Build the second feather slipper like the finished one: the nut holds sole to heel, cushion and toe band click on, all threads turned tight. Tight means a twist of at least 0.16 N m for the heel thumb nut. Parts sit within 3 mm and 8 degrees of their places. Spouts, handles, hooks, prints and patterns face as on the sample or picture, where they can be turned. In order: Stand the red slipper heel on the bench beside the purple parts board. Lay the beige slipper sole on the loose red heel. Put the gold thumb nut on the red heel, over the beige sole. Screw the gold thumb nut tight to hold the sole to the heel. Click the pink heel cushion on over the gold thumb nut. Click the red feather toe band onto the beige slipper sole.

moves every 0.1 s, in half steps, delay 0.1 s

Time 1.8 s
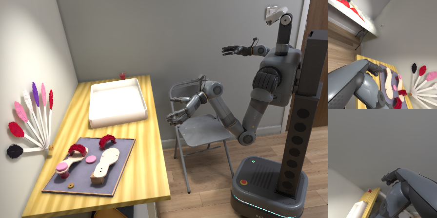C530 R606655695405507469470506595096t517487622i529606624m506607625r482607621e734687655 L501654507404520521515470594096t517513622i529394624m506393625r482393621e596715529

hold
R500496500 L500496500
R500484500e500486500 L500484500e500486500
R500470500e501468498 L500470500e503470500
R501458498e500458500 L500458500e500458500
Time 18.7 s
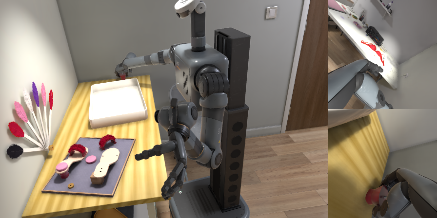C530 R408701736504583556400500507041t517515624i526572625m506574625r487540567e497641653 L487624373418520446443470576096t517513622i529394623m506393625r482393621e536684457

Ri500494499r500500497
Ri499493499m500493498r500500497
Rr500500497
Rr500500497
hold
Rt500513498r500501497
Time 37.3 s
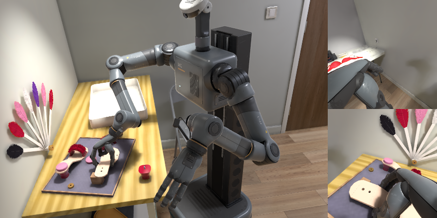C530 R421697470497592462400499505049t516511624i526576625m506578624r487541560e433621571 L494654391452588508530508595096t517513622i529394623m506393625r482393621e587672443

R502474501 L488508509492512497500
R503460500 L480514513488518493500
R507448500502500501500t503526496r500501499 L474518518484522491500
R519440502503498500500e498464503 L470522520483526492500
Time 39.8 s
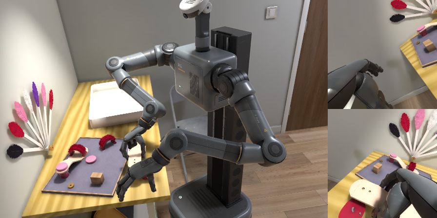C530 R457691472501593463400500496049t517511624i526575625m506578624r487542557e434621564 L467674408477596482592527527096t517513622i529394623m506393625r482393621e586662431

R543512503503504500500
R540514500
R527514501501502498500
R514510501e504504488
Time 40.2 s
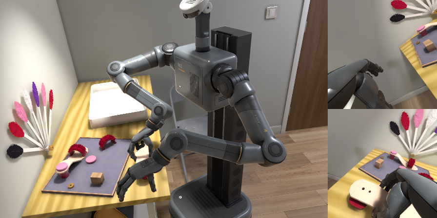C530 R465694472501593464400500498049t517511624i526575625m506578624r487542557e436625559 L467674408477596482592527527096t517513622i529394623m506393625r482393621e586662431

R504506501
hold
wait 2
R500500500
R500504500e502514504
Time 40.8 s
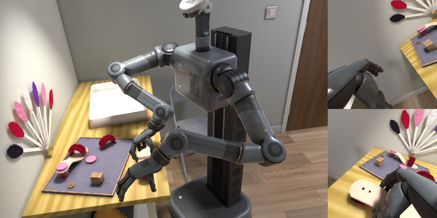C530 R466695473501593464400500498049t517511624i526575625m506578624r487542557e436626557 L467674408477596482592527527096t517513622i529394623m506393625r482393621e586662431

R500508500e504522505
R500510500e504526508
R500510500e504520505
R500510503
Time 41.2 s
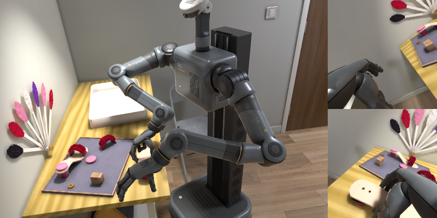C530 R466697472501593464400501498049t517511624i526575625m506578624r487542557e437629559 L467674408477596482592527527096t517513622i529394623m506393625r482393621e586662431

R499508502
R500508500
R500506500
R500504500
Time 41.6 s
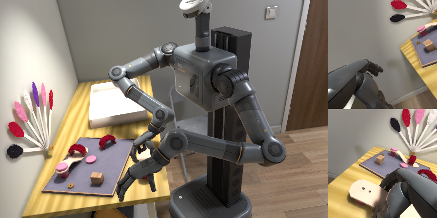C530 R466699473501593464400500498049t517511624i526575625m506578624r487542557e437631559 L467674408477596482592527527096t517513622i529394623m506393625r482393621e586662431

hold
R500500500
hold
R500500500
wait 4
Lm500513500r500505501
Lm500539491r502527499
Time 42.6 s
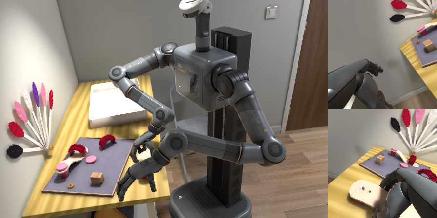C530 R466699473501593464400500498049t517511624i526575625m506578624r487542557e437631559 L467674408477596482592527527096t517513622i529394623m506393625r482393621e586662431

Li500501500m500557469r505559479
Lm500548455r504560453
Lm500525460r502537449
hold
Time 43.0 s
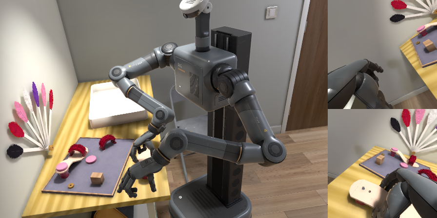C530 R466699473501593464400500498049t517511624i526575625m506578624r487542557e437631559 L467674408477596482592527527074t517513622i529395624m506449597r487449602e586662431

Lr500501487
Lr500500496
Rt502516498i499492499m500493498 L495500504t500496501i499509501m500500499r500500498
Rt500503500i500499500m500499500 L481502508501502498500t500490502i499515502
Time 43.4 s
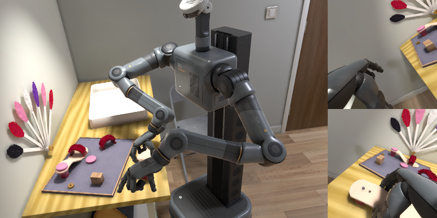C530 R466699473501593464400500498049t517511624i526575625m506578624r487542557e437631559 L467674408477596482592527527071t517513622i529395624m506456576r487460568e586662431

R500500500500502500500t500499500i500501500m500501500 L462506517502504497500t500489502i499516498
Rt500499500i500502500m500502500 L441508525504504495500t500488500i499513492
Rt500499500i500502500m500502500 L423510532505504494500t500489496i499512486
Rt500498500i500502500m500502500 L411510538503506492500t500490491i499510487
